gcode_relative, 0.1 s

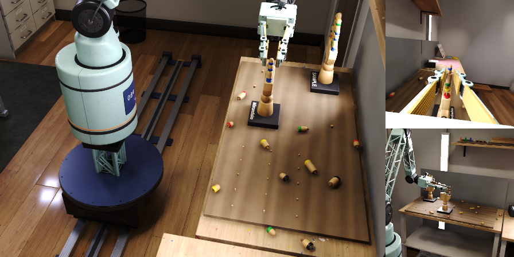R 682 -183 238, 0 -99 -16, -100 0 0, 28. Base. Camera 690 -1370 917, -16 75 -64, 98 21 0

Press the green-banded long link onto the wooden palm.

G91 G1 X-4.0 Y-0.7 Z8.1 A-2.4 B-0.4 C0.0 S28.1
